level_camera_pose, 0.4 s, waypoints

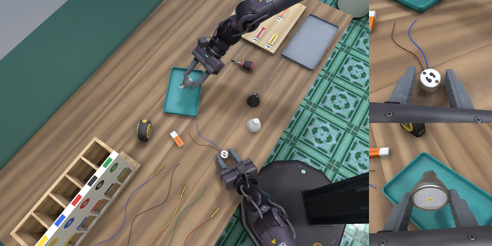R 0 815 493, -60 67 -44, -58 1 81, 49. L 113 878 228, -34 51 79, 92 0 40, 40. Camera 898, -3 93 37, 100 3 0
R500704373440567456442501581049 L528720307466551579592500540040

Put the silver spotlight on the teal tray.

R496712374440567456442501581039 L531711301
